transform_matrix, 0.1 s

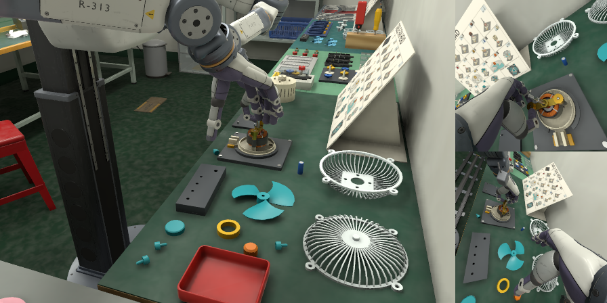R 458 -259 193, 0 -1 -100, 49 87 0, 96, tips 15 -12 123, 21 106 124, 4 106 125, -13 107 122, -28 104 102. L 431 34 65, -2 1 -100, -96 -26 2, 5, tips 17 -32 106, 19 -60 108, 6 -44 74, -10 -41 66, -22 -40 59. Base. Camera 628 -820 459, -28 83 -48, 95 32 0
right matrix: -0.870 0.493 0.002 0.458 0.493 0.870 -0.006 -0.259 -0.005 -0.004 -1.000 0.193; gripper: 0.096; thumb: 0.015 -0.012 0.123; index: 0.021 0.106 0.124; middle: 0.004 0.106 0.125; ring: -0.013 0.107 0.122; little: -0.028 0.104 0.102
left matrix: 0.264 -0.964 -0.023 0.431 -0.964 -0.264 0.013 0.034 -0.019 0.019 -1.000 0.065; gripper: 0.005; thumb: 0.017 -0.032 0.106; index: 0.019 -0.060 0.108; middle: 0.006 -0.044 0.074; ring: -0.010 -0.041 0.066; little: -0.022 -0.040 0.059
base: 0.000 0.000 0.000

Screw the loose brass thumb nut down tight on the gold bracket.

right matrix: -0.870 0.493 0.002 0.458 0.493 0.870 -0.007 -0.259 -0.005 -0.005 -1.000 0.193
left gripper: 0.000; thumb: 0.013 -0.037 0.104; index: 0.023 -0.055 0.106; ring: -0.010 -0.041 0.067; little: -0.021 -0.040 0.059
